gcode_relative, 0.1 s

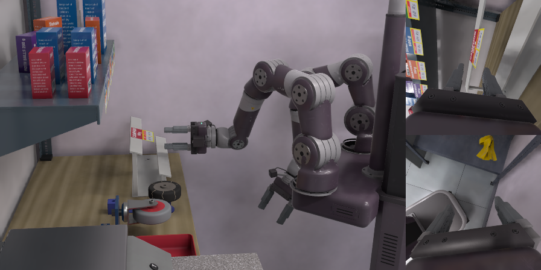R 309 -67 653, 31 41 -86, 91 -39 14, 94. L 555 208 960, 80 60 -1, -1 0 -100, 44. Base. Camera -482 1559 1542, 53 -79 -32, -83 -56 1

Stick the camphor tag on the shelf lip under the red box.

T2 G91 G1 X6.2 Y5.4 Z-0.1 A0.0 B0.0 C0.0 S34.0
